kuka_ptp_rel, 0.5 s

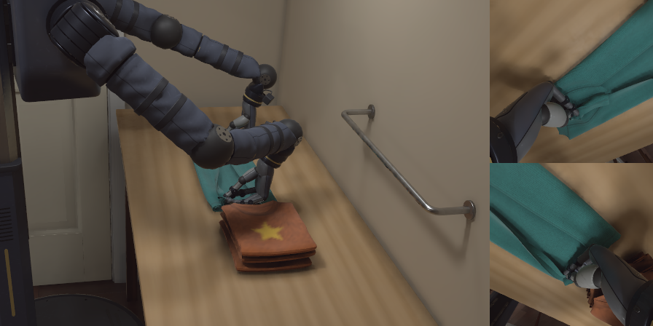R joints 46 28 -61 67 72 -100 43, 424 -173 32, -90 16 -41, 41 -7 -91, 0, tips 14 47 124, 22 51 126, 3 52 126, -13 47 121, -28 48 109. L joints 66 3 -87 26 84 -91 14, 525 124 41, -85 14 -50, -49 9 87, 0, tips 11 -50 121, 21 -43 123, 2 -53 128, -12 -47 122, -27 -49 109. Torso joints 760. Camera -159 -1481 864, 38 80 -46, 92 -39 7

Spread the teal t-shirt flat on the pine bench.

R: PTP_REL {A1 0.01, A2 -0.01, A3 0.00, A4 -0.05, A5 0.00, A6 0.00, A7 -0.04}
L: PTP_REL {A1 0.01, A2 -0.09, A3 0.16, A4 -0.25, A5 -0.17, A6 0.58, A7 -0.22}
